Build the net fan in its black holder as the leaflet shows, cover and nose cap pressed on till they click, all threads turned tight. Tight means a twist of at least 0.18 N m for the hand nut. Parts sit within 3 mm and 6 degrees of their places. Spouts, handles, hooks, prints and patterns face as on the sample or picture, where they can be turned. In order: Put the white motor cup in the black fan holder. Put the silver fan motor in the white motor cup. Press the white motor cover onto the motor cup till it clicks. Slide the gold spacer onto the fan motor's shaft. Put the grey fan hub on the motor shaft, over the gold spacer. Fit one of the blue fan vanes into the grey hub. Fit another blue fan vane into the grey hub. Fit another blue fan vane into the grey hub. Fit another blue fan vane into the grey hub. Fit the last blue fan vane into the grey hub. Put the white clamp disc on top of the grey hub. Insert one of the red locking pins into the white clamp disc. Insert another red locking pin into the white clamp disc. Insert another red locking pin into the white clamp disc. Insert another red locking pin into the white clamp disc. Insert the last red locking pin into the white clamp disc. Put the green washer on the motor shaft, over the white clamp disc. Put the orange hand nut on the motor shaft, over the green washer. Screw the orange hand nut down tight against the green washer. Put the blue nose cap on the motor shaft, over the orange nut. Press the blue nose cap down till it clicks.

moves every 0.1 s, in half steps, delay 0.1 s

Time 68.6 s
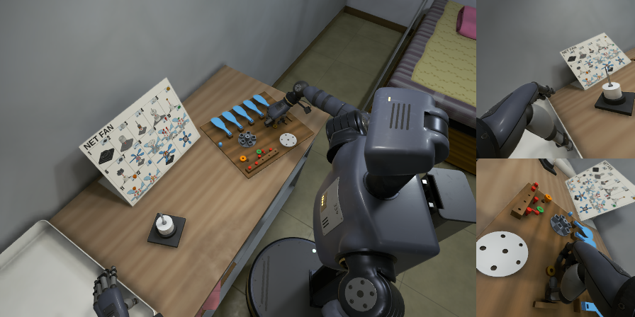C555 R556766493497600502408498461021t517522606i517571607m506544574r490540566l478539559e630707447 L426732302490582556560550438096t515512623i521394624m504394625r487393622l472396602e519700237

R499498503476526493500
R502498504477526494500
R502498504478524496500e497496506
R504498498483520498500
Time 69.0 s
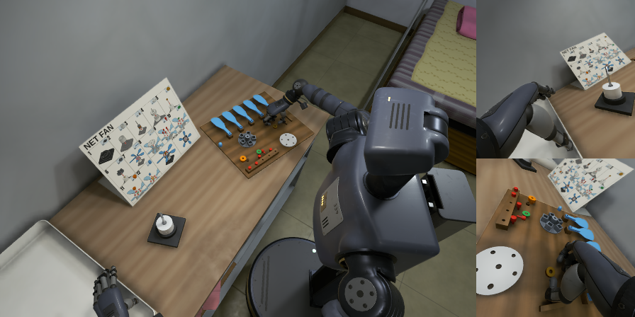C555 R556766493501599487403498478021t517522606i517571607m506544574r490540566l478539559e627706448 L426732302490582556560550438096t515512623i521394624m504394625r487393622l472396602e519700237

R508498494488514499500
R508498494495506498500
hold
hold
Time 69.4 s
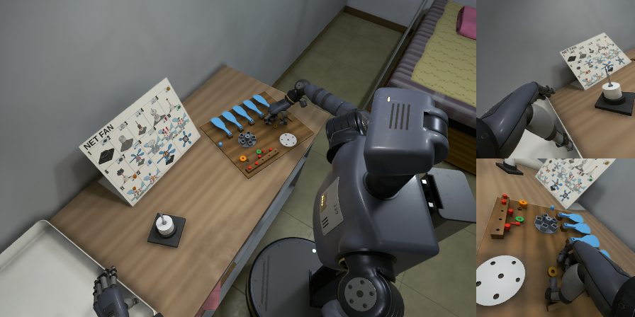C555 R557765492500597476400497491021t517522606i517571607m506544574r490540566l478539559e628706448 L426732302490582556560550438096t515512623i521394624m504394625r487393622l472396602e519700237

hold
R501510497
R503518496
R501522497
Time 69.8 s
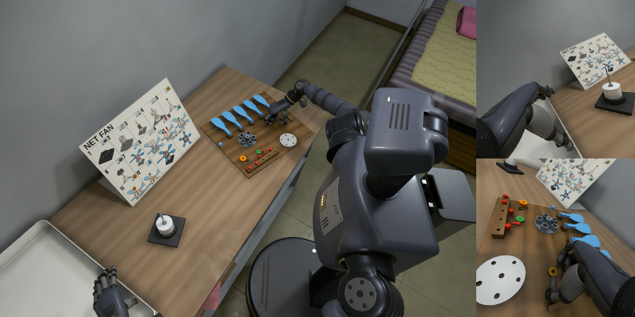C555 R557765492500597476400498490021t517522606i517571607m506544574r490540566l478539559e628706448 L426732302490582556560550438096t515512623i521394624m504394625r487393622l472396602e519700237

R499516498
R500510500
hold
hold
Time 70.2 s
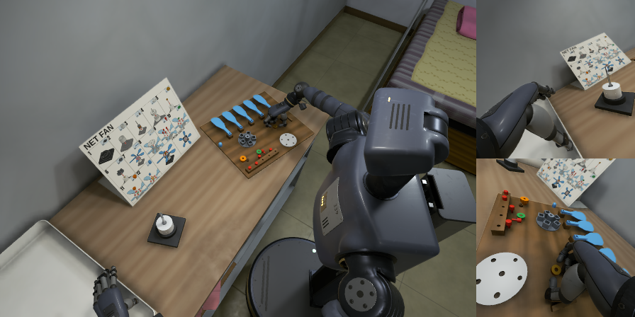C555 R557769491500597476400498490021t517522606i517571607m506544574r490540566l478539559e627707448 L426732302490582556560550438096t515512623i521394624m504394625r488393622l472396602e519700237

Rt499500501
Rt500504501i500496500
hold
R500502500t500504501i500495501
Rt500504500i501495500
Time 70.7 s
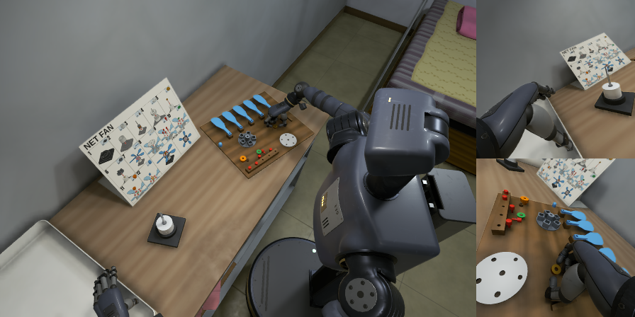C555 R557769491501597476400498490018t517523606i517568607m506544574r490540566l478539559e627707448 L427732302490582556560550438096t515512623i521394624m504394625r487393622l472396602e519700237

Ri501495500
Rt500504500i501495500
Ri500495500
Rt500504500i500495500
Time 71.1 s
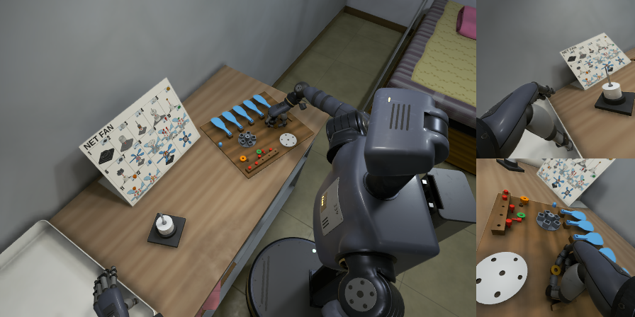C555 R557769491501597476400498490011t518527606i518562608m506544574r490540566l478539559e628707448 L426732302490582556560550438096t515512623i521394624m504394625r488393622l472396602e519700237

Rt500502500i500499500
Rt500502499i501498498m500500499r500500499
Rt500504498i501495497m500500497r500500497l501501498
Rt500505498i501494497
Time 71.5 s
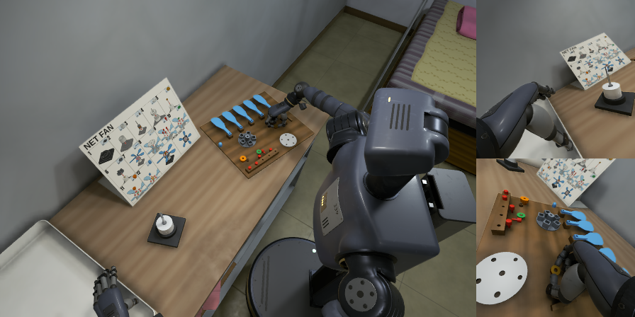C555 R557769491501597476400498490009t518528606i518561608m506544574r490540565l479539559e628707448 L426732302490582556560550438096t515512623i521394624m504394625r488393622l472396602e519700237

Rm500500497r500500497l501500497
Rm500500497r500500497l500500498
Rt499503498m500500497r500500497l500500498
R500500500m500500497r500500497l500500498
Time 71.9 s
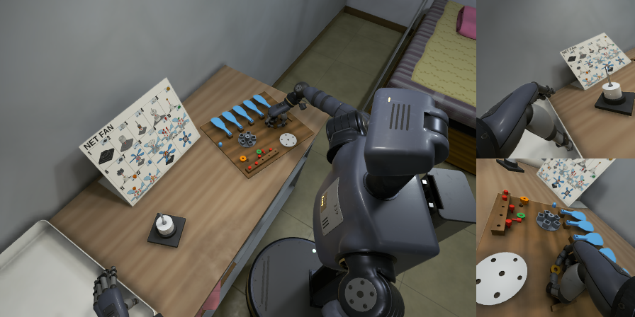C555 R557769491500597476400498490007t519530606i518561608m506544569r490540562l479540556e627707448 L426732302490582556560550438096t515512623i521394624m504394625r487393622l472396602e519700237

R499488498
R494472497t499501498i501494497m500500497r500501497l501501498
R475458491500498500500t499499499i501496498m500500497l501501498
R454452482500494500500t498499499m500501498l500501499
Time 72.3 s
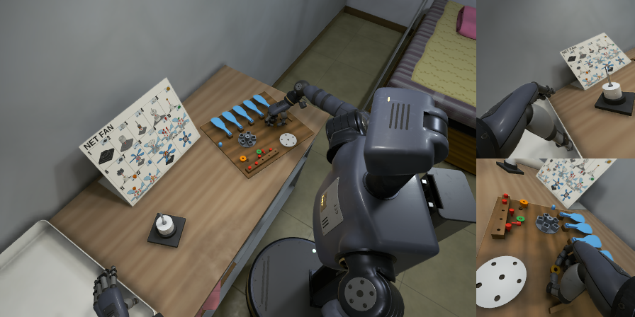C555 R556766491500597476400498490008t518530606i518561608m506544567r490540559l479540554e628707448 L426732302490582556560550438096t515512623i521394624m504394625r487393622l472396602e519700237

R430452472500490500500m500501500r500502500
R412458463500488500500i500497499m500500501r500501501
R404464456498484501500t500501500m500500502l500500501e457488534
R403470450498482501500e449486536
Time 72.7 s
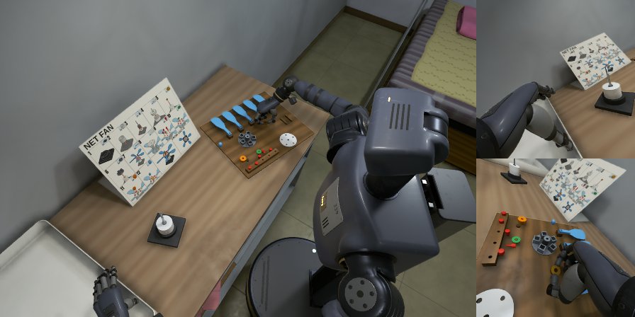C555 R543757485502597476401498484009t517528606i519560608m506544565r490542558l478541553e624705452 L426732302490582556560550438096t515512623i521394624m504394625r488393622l472396602e519700237

R404472445501482502500e445490534
R404474440501482502500t500502499i500496498m500500499l501500499e442492531
R409476435500482500500t500503498i501496498m500500498r499501499
R410478435498482501500i501495497m500500497r499501498l500501498
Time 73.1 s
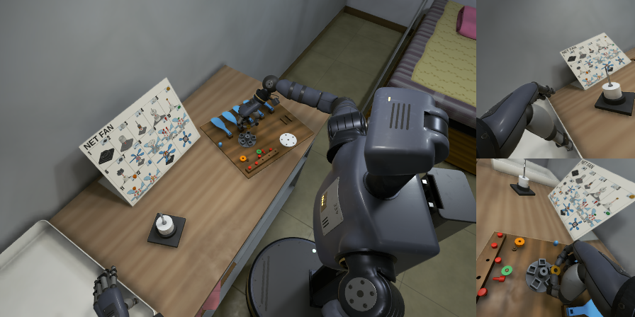C555 R520750472506597476405498469009t517529606i518561608m506544566r490542559l479541553e613702460 L426732302490582556560550438096t515512623i521394624m504394625r487393622l472396602e519700237

R415480430498482501500t500504498i501494497
R416478425499482503500r500501498
R419478421501482502500m500501499
R420478418501482502500
